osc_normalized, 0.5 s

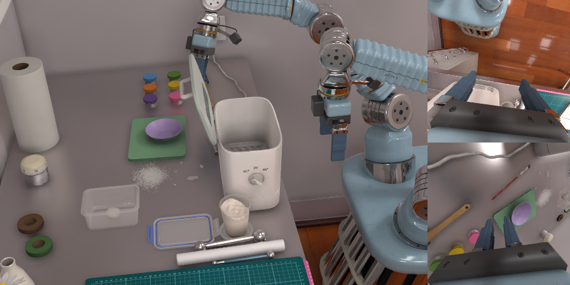R 620 -166 863, 27 36 -89, 24 87 42, 24. L 349 258 907, 0 0 -100, 0 100 0, 94. Camera 667 1432 1719, -4 -83 -55, -99 9 -6

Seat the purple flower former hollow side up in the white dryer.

[0.393, 0.137, -0.243, 0.208, -0.160, -0.161, 0.49, 0.000, 0.000, 0.000, 0.000, 0.000, 0.000, -1.00]
